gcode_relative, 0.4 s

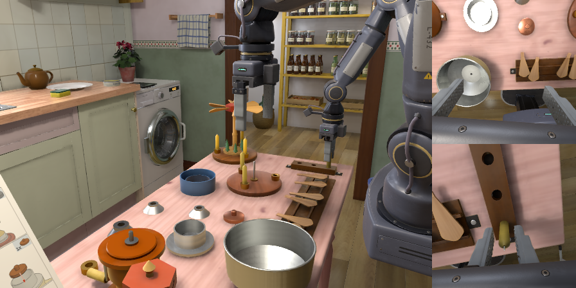R 363 -265 60, 0 0 -100, 0 -100 0, 28. L 382 250 300, 0 0 -100, 0 -100 0, 110. Base. Camera 41 907 482, 53 -79 -31, -83 -55 -1

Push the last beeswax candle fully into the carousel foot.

T1 G91 G1 X0.0 Y0.0 Z0.0 A0.0 B0.0 C0.0 S0.0
